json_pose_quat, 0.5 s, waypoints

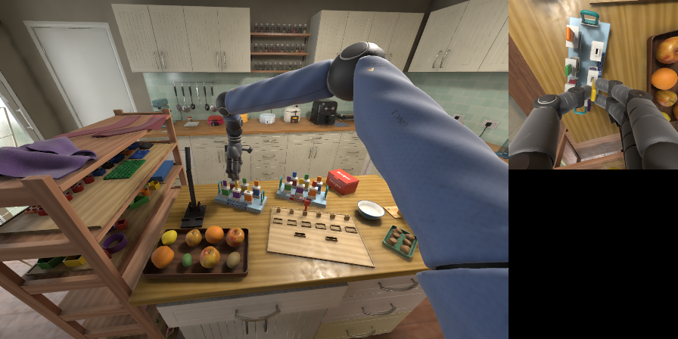R 886 15 189, -2 2 -100, -93 36 3, 3, tips 0 -13 176, 15 12 178, -15 12 178. Base. Head -5 30. Camera 149 -11 640, 86 -8 -50, -9 -100 0
{"arm": {"position": [0.886, 0.015, 0.189], "rotation": [0.004, 0.564, -0.825, -0.015], "gripper": 0.003, "thumb": [0.000, -0.013, 0.176], "index": [0.015, 0.012, 0.178], "middle": [-0.015, 0.012, 0.178]}, "base": [0.000, 0.000, 0.000], "head": [-0.090, 0.515]}

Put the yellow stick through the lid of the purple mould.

{"arm": {"position": [0.885, 0.015, 0.180], "rotation": [0.004, 0.564, -0.826, -0.015], "gripper": 0.000, "thumb": [0.000, -0.004, 0.173], "index": [0.015, 0.005, 0.175], "middle": [-0.015, 0.005, 0.175]}, "head": [-0.088, 0.515]}
